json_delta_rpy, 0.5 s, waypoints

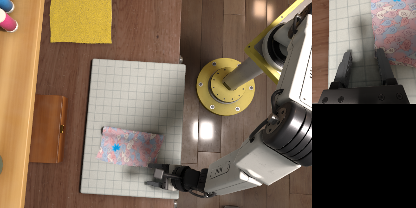R 611 11 35, 56 -54 -63, -72 -69 -5, 40. Camera 533 -66 896, -8 -8 -99, -74 67 1

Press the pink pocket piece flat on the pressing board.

{"arm": {"position": {"x": 8.2, "y": 6.1, "z": -2.0}, "rotation": {"roll": -0.7, "pitch": 0.7, "yaw": 0.0}}}
